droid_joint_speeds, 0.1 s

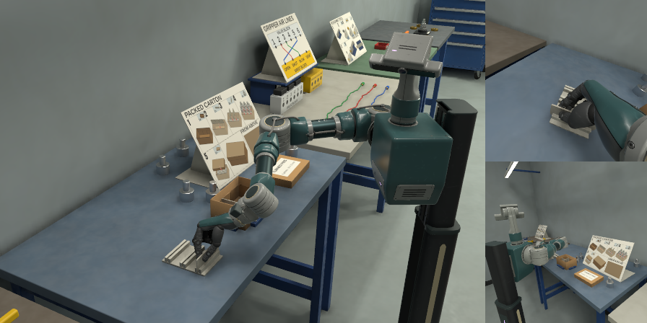R joints 87 -3 -101 80 -141 81 -52, 612 201 48, 29 30 -91, 87 -47 12, 0, tips 15 39 124, 24 52 126, 6 53 125, -10 40 64, -21 39 58. Torso joints 665. Base. Camera 522 1349 878, -1 -90 -43, -100 1 0

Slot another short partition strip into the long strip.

[0.08, 0.12, 0.27, 0.23, 0.08, 0.45, 0.02, 1.00, 0.000, 0.000, 0.000, 0.000, 0.000, 0.000, 0.000, 0.000, 0.000, 0.000, 0.000, -0.017, 0.001, 0.010, -0.016, -0.003, 0.000, 0.000, 0.00]
